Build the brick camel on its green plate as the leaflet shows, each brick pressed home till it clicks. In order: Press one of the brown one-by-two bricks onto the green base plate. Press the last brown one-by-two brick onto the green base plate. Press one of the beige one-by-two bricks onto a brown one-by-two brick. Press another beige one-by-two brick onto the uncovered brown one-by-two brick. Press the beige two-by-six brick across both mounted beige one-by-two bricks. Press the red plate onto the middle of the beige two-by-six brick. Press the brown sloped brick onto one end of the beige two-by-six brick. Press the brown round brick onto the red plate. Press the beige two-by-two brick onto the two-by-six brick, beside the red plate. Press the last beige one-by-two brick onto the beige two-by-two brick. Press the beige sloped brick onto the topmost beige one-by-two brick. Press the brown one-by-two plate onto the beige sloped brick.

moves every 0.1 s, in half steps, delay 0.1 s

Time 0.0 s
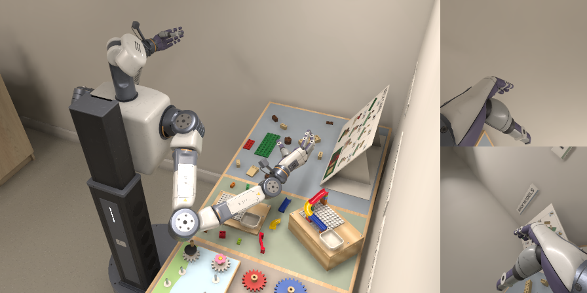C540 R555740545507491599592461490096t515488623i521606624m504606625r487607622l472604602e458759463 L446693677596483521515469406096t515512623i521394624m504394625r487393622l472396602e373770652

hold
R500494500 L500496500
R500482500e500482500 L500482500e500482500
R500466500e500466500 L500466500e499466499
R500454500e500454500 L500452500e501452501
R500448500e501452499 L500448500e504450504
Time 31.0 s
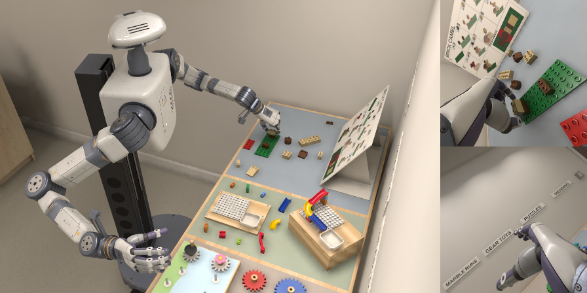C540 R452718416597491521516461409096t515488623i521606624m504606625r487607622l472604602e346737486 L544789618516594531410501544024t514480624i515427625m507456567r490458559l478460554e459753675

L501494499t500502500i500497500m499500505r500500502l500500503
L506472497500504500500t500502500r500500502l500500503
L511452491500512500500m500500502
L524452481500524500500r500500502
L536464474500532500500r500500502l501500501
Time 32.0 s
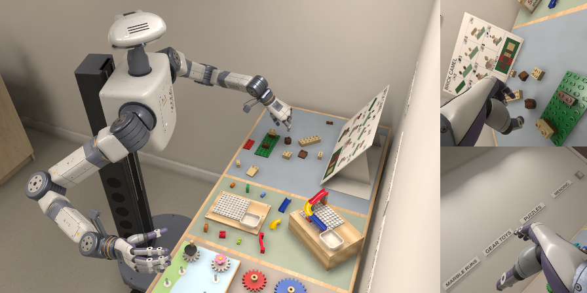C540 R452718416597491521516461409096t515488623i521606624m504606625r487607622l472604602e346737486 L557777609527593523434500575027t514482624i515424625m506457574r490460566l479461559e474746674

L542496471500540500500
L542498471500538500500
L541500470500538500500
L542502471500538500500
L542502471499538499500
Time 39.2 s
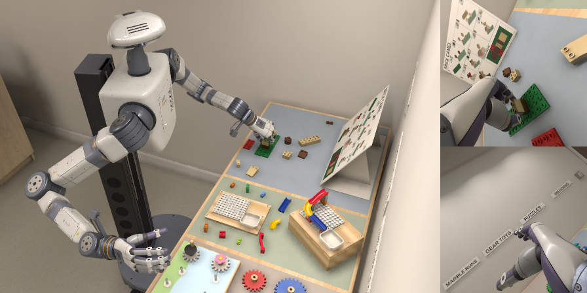C540 R452718416597491521516461409096t515488623i521606624m504606625r487607622l472604602e346737486 L535789600517592534410500544015t514474624i515433625m506455563r490457556l478458551e463761664

hold
L499506501
L499500501t502485496i503515496
L500500500t501495499i501505499
L500500500t500501500i500499500
Lt499503500i499497500
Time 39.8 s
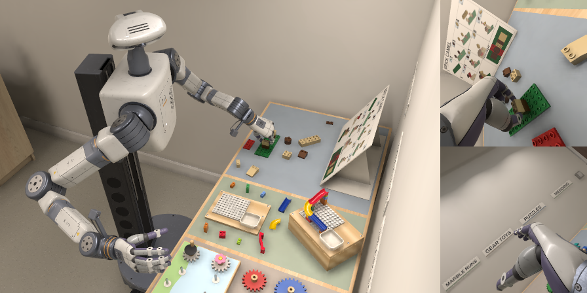C540 R452718416597491521516461409096t515488623i521606624m504606625r487607622l472604602e346737486 L535789600516592534410500544017t514475624i515432625m506455563r490457556l478458551e463761664

Lt500505500i500496500
Lt500506500i500495500m500501505r500502504l500501504
Lt501504500m500502507l500501503
Lm500502508r500502507l501502506
L500498500m500500506l500501503
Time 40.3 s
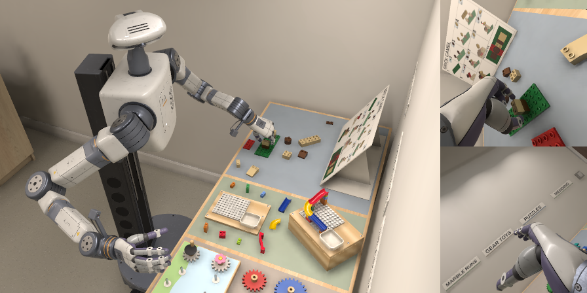C540 R452718416597491521516461409096t515488623i521606624m504606625r487607622l472604602e346737486 L535789600516593534410499544025t515481624i515426625m506457570r490459560l478460555e463761664

Lr500500504l500500503
L503494500499502499500t500502500i500498500m500500502r500500502l500500502
L511476503499506499500r500500502l501501502
L526460505500512500500m500500501r500500502l501500501
L551460508500522500500l500500501
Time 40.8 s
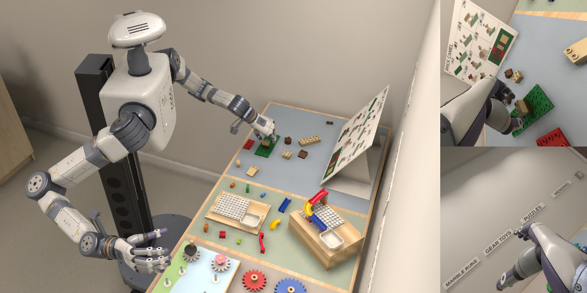C540 R452718416597491521516461409096t515488623i521606624m504606625r487607622l472604602e346737486 L538784601518593533412500548027t515482624i515424625m506457574r490460565l479461559e466759665

L574474513500532500500l500500501
L585486516499538501500
L585494516499538501500
L585498516499538501500
L585502516499540501500
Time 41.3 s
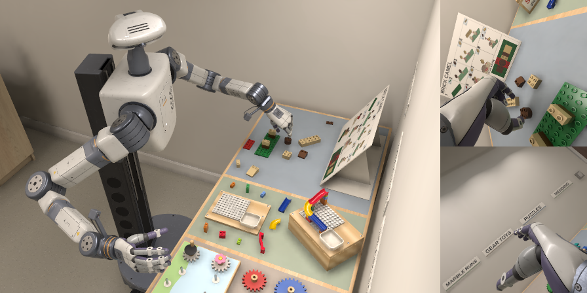C540 R452718416597491521516461409096t515488623i521606624m504606625r487607622l472604602e346737486 L559780604526593526432499573028t515483624i515423625m506457574r490459566l479461560e476750669

L588506516499540501500
L586510517497538500500
L581514515499536499500
L571520513499532499500
L551526508500524500500
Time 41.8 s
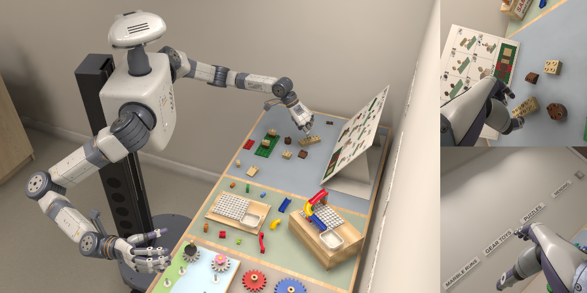C540 R452718416597491521516461409096t515488623i521606624m504606625r487607622l472604602e346737486 L581783608533593515460500591028t515483624i515423625m506457574r490459566l479461560e487744664

L528530505500514500500
L511520503
hold
hold
hold
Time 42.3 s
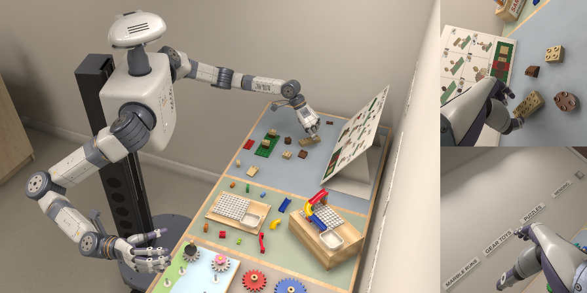C540 R452718416597491521516461409096t515488623i521606624m504606625r487607622l472604602e346737486 L585787608533593513465500594028t515483624i515423625m506457574r490459566l479461560e490744661

L500518500
L499536501500502500500t500495500i500505500
L499540501
L500530500i500505500
Lt500497500i500505500
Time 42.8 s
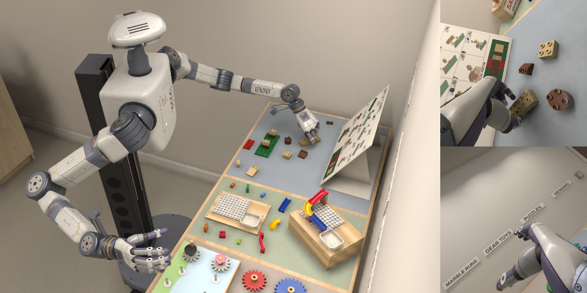C540 R452718416597491521516461409096t515488623i521606624m504606625r487607622l472604602e346737486 L585794609533593512466500594021t515478624i515428625m506457574r490459566l479461560e489746659

L500506500t500497500i500505500
Li500505500
L500500500t500497500i500505500
Lt500498500
Lt501490498i502511497m500500498r500500498l500500498
Lt502483495i503517494m500500497r500500497l501500497
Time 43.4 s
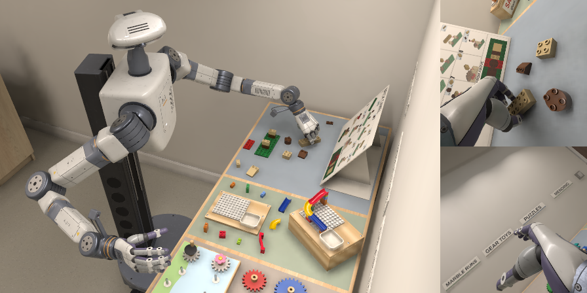C540 R452718416597491521516461409096t515488623i521606624m504606625r487607622l472604602e346737486 L585795609534593512466500594016t515476624i515433626m506457573r490459566l479461559e489747659

Lt502480495i503518494m500500497
L500496500t502479495i503519494m500500497r500500497l501499497
L500476500m500500497r500500497
L496452499500496500500m500500497r500500497l500500498
L475434500500486500500m500500497r500500497l500500498
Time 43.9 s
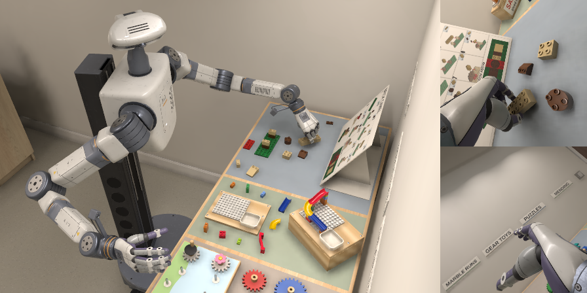C540 R452718416597491521516461409096t515488623i521606624m504606625r487607622l472604602e346737486 L584790609533593513465500594015t515475624i516434625m507456568r490460561l479460555e489745661

L450432499500476500500
L435446501500468500500m500500497r500499497l500499498
L429462498499464501500
L429476498499462501500
L428484499499462501500t502481494m500499498r499499499l500499499
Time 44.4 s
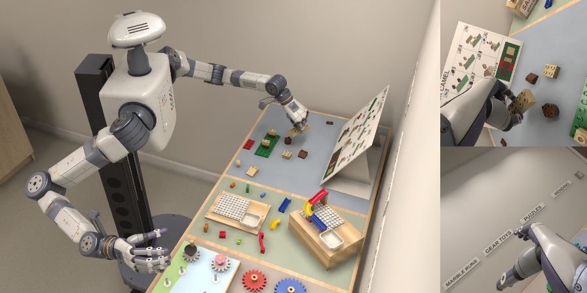C540 R452718416597491521516461409096t515488623i521606624m504606625r487607622l472604602e346737486 L568777609529593521440500580015t515475624i516434625m507456565r491459557l479459552e480744671

L428490499500462500500
L428494499501464501500
L428500499500464503500r500499499
L429504501499462501500
L435512501500464500500
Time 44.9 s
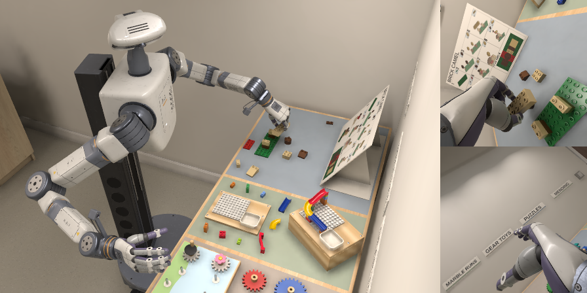C540 R452718416597491521516461409096t515488623i521606624m504606625r487607622l472604602e346737486 L549776609520594529417500556015t515475624i516434625m507455563r490457556l478458551e471748674

L442518499501470501500
L463524498501482501500
L484526499
L497518500
hold
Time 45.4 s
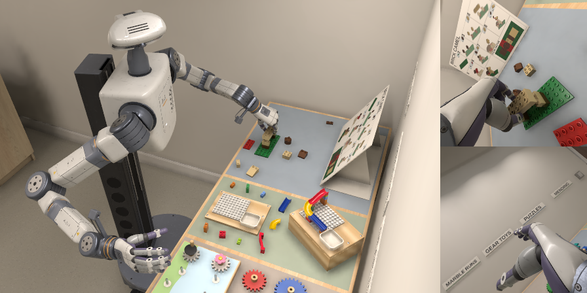C540 R452718416597491521516461409096t515488623i521606624m504606625r487607622l472604602e346737486 L540782609515593532410500543015t515475624i516434625m507455563r490457556l478458551e466752672

hold
hold
L499502501499498499500
L499506501
L499508501
L500508500
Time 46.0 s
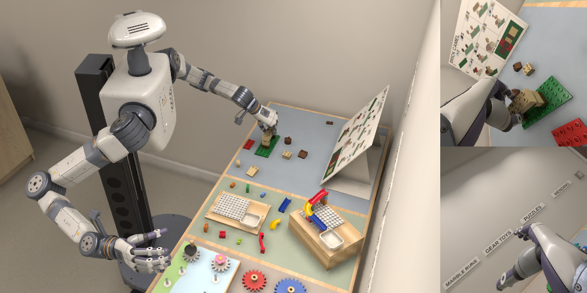C540 R452718416597491521516461409096t515488623i521606624m504606625r487607622l472604602e346737486 L540783609515594532410501543015t515475624i516434625m507455563r490457556l478458551e465752673

L500508500
L500512500
L500518500
L499526501500500500500
hold
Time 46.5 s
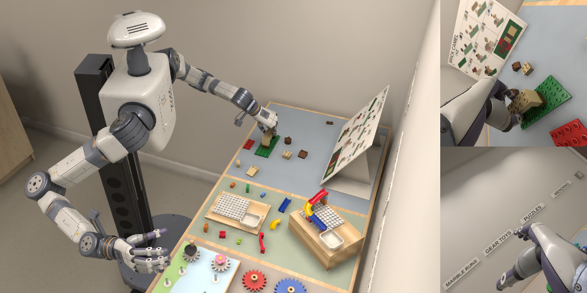C540 R452718416597491521516461409096t515488623i521606624m504606625r487607622l472604602e346737486 L540784609516593532410501543015t515475624i516434625m507455563r490457556l478458551e465753672

Lt504481495l500500499
L500516503
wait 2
L501508501
L501500501t504485497i502514496
L501500501t501495499i500505499
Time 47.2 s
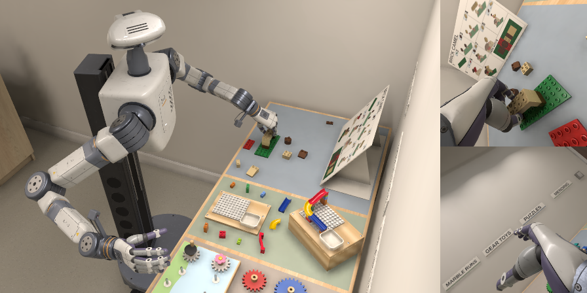C540 R452718416597491521516461409096t515488623i521606624m504606625r487607622l472604602e346737486 L540784609516593532410501543015t515475624i516434625m507455563r490457556l478458551e465753672

L499500501t499501500i500499500
L499500501t499503500i500497500
Lt499505500i500495500
Lt500505500i500493500m500501505r500500503l500501503
Lt501502500i500495500m500502507r500501504
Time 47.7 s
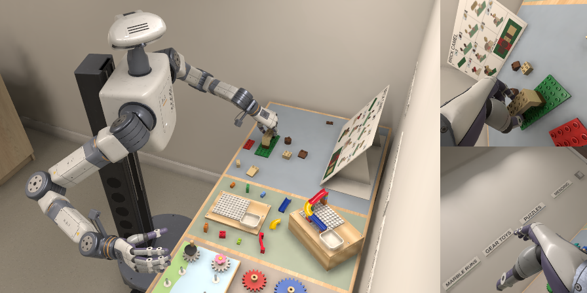C540 R452718416597491521516461409096t515488623i521606624m504606625r487607622l472604602e346737486 L540784610516593532410501543023t514480624i515428625m507456564r490457557l478459551e464753673

Lm500501507r500502507l501502506
Lm500500506r500501504l501501503
Lr500499503
L500496500m500499503r500500502l500500502
L500480500
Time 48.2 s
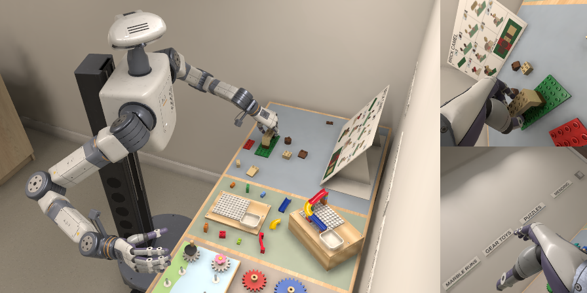C540 R452718416597491521516461409096t515488623i521606624m504606625r487607622l472604602e346737486 L540784610516593532410501543024t515480624i515426625m507457573r490458563l478460557e465753673

L500466500
L500460500r500500501l500500502
L500462500r500501501
L501474501r500501501l501500501
hold
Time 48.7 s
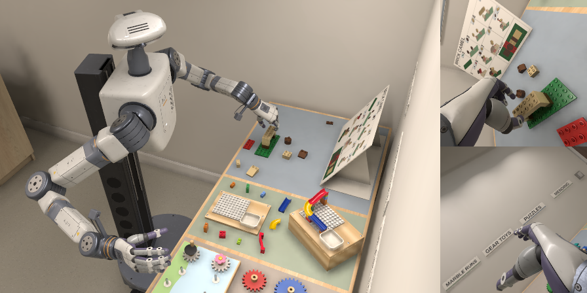C540 R452718416597491521516461409096t515488623i521606624m504606625r487607622l472604602e346737486 L540776609516593532410501543025t515480624i515425625m507456574r490460565l478461559e467751673

L500500500r500500501
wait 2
Lt500504501i499496501
Lt500513502i499485501
Lt500523501i500477500
Lt500525498i500477498
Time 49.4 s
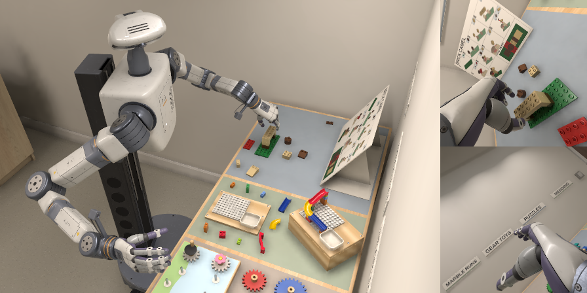C540 R452718416597491521516461409096t515488623i521606624m504606625r487607622l472604602e346737486 L540775610516593532410501543046t515494626i515410627m507456574r490460566l479461559e468751673

Lt500518497i500484497
Li500492498
hold
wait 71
L490498499496500501500t500492501i500505501
L479496499490500504500t500484500i500512501
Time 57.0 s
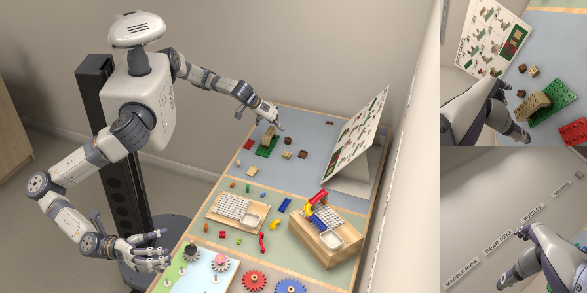C540 R452718416597491521516461409096t515488623i521606624m504606625r487607622l472604602e346737486 L540775610516594531410501543071t515511623i515396624m507456574r490460566l479461559e467751673

L470494502487502507500t500485498i500512501
L463494503485502507500t500488492i500508498
L460494503483500509500t501487484i500509489
L458498503482500510500t501490486i501512482
L458500503482502510500t500496492i501510485
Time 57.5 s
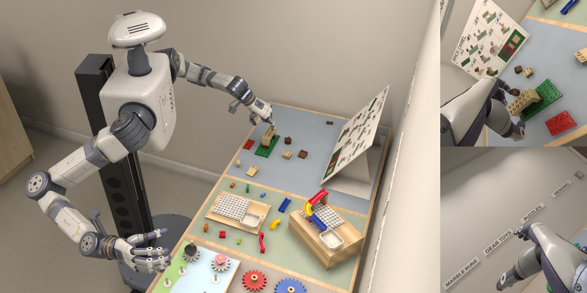C540 R452718416597491521516461409096t515488623i521606624m504606625r487607622l472604602e346737486 L531774609510598519410501543036t516487612i515416619m507456574r490460566l479461559e460747680

L456504505479502510500t500496497i501503493
L459508505479500510500t499500500i500499500
L462512505482500510500t500496499i500503499m500500499r500500499
L469516503483502509500t500499499i500503499m499500500r499500500
L475522503483502509500t501495498m500500499r500500499e469468526
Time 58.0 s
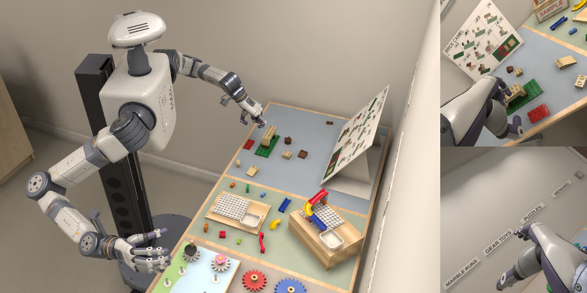C540 R452718416597491521516461409096t515488623i521606624m504606625r487607622l472604602e346737486 L520776610501600501410500544027t516482607i516424608m507456574r490460566l479461559e449739688

L477528503486500509500t501500500m500500501r500500501
L483532503487500507500t500501500
L490538499489500506500
L496540499493500504500
L500540497494500503500
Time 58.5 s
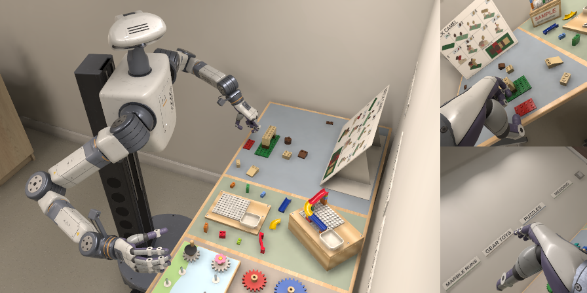C540 R452718416597491521516461409096t515488623i521606624m504606625r487607622l472604602e346737486 L515784610495599489410500545026t516482606i516425607m506456575r490460567l479461559e443737690

L504540496
L507536496499500501500
L507530496r500500499
L504518499
hold
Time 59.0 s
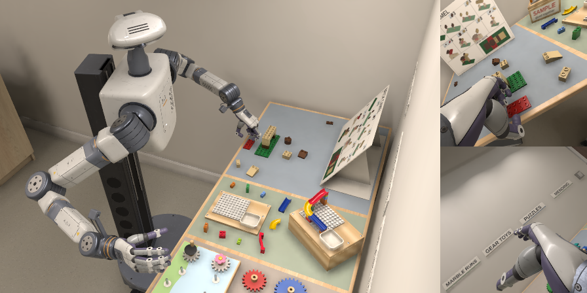C540 R452718416597491521516461409096t515488623i521606624m504606625r487607622l472604602e346737486 L516794609493599487411500545026t516482606i516425607m506456575r490460566l479461559e442742688

hold
hold
L504518499500502500500
L506536497t501496500i501505500
L506538497
L501530499t501496500i501505500
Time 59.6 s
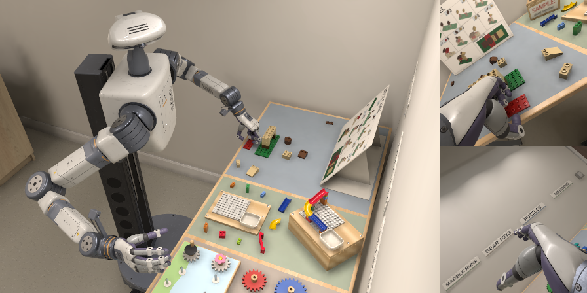C540 R452718416597491521516461409096t515488623i521606624m504606625r487607622l472604602e346737486 L517799608493599488411500545023t517480606i517428607m506456575r490460566l479461559e442745686

L503516500t500498500i500505500
L504506499i500505500
Lt500497500i500505500
Lt499500500i500502500
Lt500497499i501503499m500500499
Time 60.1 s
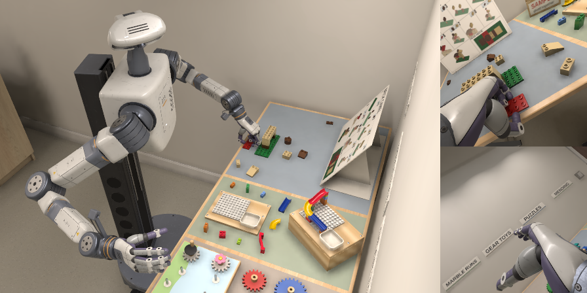C540 R452718416597491521516461409096t515488623i521606624m504606625r487607622l472604602e346737486 L518801608493599488411500545017t517477606i517434608m506456575r490460566l479461559e442746685

Lt500493498i501507497m500500497r500500497l500500497
Lt501489497i502510496
L501502499m500500497r500500497
Lm500500497r500500497l501499498
L501500499i501511495m500500497l501499498
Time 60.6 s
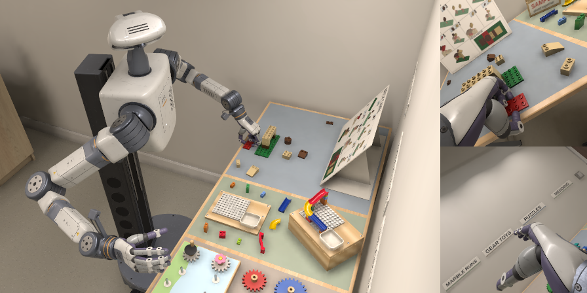C540 R452718416597491521516461409096t515488623i521606624m504606625r487607622l472604602e346737486 L518801608493599488411500545016t518475607i518433608m506456570r490460562l479460556e442746685

L500484500m500500497r500500497l501499498
L500462500500502500500m500500497r500500497l500500498
L506434500500512500500t499495497i501507496m500500497l500500498
L513420501500522500500t499498498i501505498m500500497r500499497l500500498
L517428503500530500500t499497498m500500497l500499498
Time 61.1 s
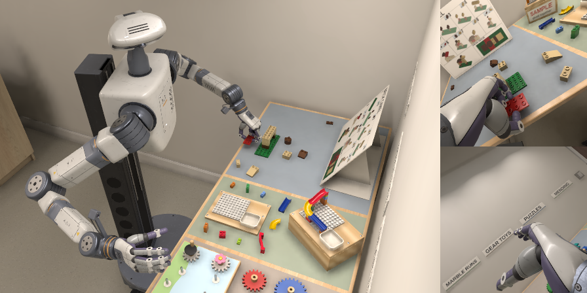C540 R452718416597491521516461409096t515488623i521606624m504606625r487607622l472604602e346737486 L519789608493599488415500553016t518475607i517433608m506456565r490460558l479460553e447739689

L518448501500536503500t499496497i501507497
L521462501500540503500t499498498i501505498m500499498r500499499
L521470501500540503500r499498499
L521476501500538503500
L520480500500540503500
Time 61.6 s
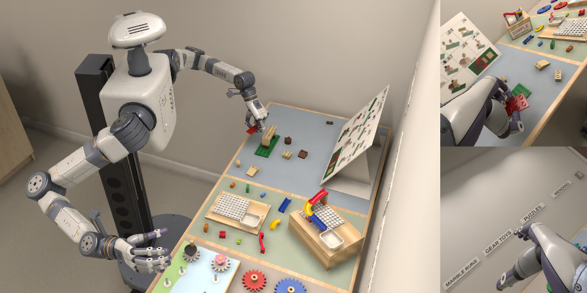C540 R452718416597491521516461409096t515488623i521606624m504606625r487607622l472604602e346737486 L524779609487599492438498578017t517475607i518433608m506455563r490458556l478459551e458733689

L520484500501540501500
L520488500501540501500
L521488501501540501500
L520492503501538501500
L520494503501538501500
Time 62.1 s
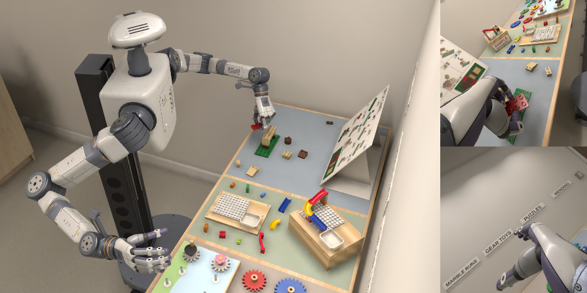C540 R452718416597491521516461409096t515488623i521606624m504606625r487607622l472604602e346737486 L529775609484599499470496595017t517475607i518433608m506455563r490458556l478459551e469737683

L520496500501540501500
L520496500501540501500
L520498500503538500500
L520500500503538500500
L518502501503540500500
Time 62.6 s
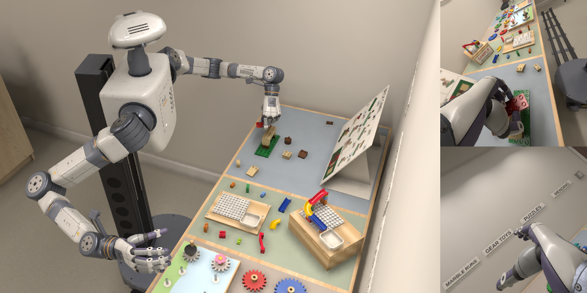C540 R452718416597491521516461409096t515488623i521606624m504606625r487607622l472604602e346737486 L534774609484599506505495600017t517475607i518433608m506455563r490458556l478459551e480740674

L518506501501540501500
L518510501503538500500
L520516500503538500500
L517522500503534500500
L511528500500524500500
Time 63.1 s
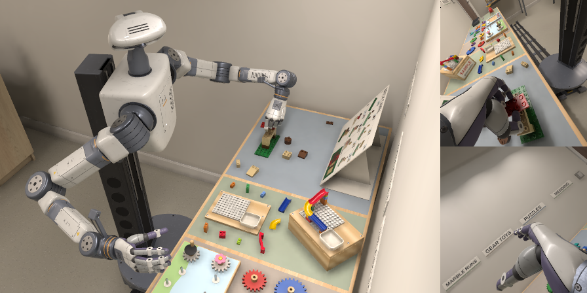C540 R452718416597491521516461409096t515488623i521606624m504606625r487607622l472604602e346737486 L539778610487598513539493592017t517475607i518433608m506455563r490458556l478459551e490740665

L506528500500512500500
L501520501
hold
hold
hold
L500502500501500504500
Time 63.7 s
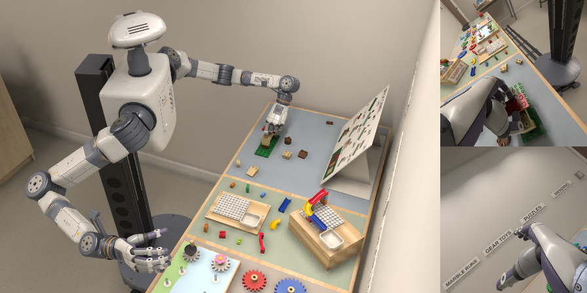C540 R452718416597491521516461409096t515488623i521606624m504606625r487607622l472604602e346737486 L540782610488598513544493590017t517475607i518433608m506455563r490458556l478459551e491741663

L497504500503498508500
L499506499501498507500
L500506500
L500508500
L500508500
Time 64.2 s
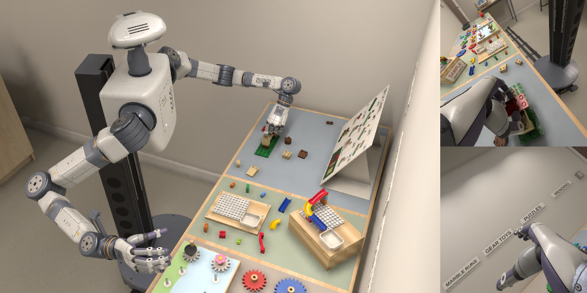C540 R452718416597491521516461409096t515488623i521606624m504606625r487607622l472604602e346737486 L540783610484598514543494590017t517475607i518433608m506455563r490458556l478459551e491741662

L500510500
L500514500
hold
Lt499496498i500506498
Lt499494498i500507498
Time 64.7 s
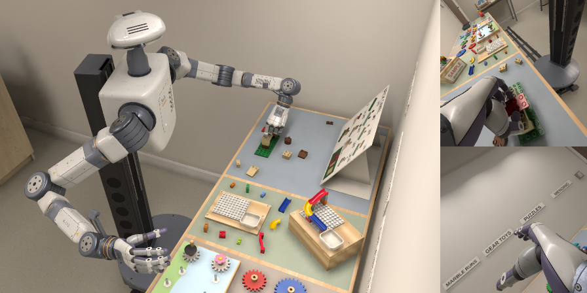C540 R452718416597491521516461409096t515488623i521606624m504606625r487607622l472604602e346737486 L540784610484598514543494590017t518476606i518433607m506455563r490458556l478459551e491742662

Li501508498
Li501507499
L500504500t500498499i500502500
L500500500t500501500i500499500
L500496500t500503500i500497500
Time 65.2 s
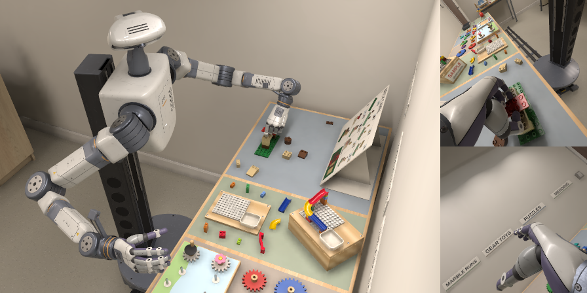C540 R452718416597491521516461409096t515488623i521606624m504606625r487607622l472604602e346737486 L540784610484598514543494590017t517476607i518433607m506455563r490458556l478459551e491742662

L500492500
L501486501t500501500m500500501r500500501l500500501
L503482500t500494499i500504501m500502512r500502510l501502508
L503484500i500504501
L500490500i500504501r500501507
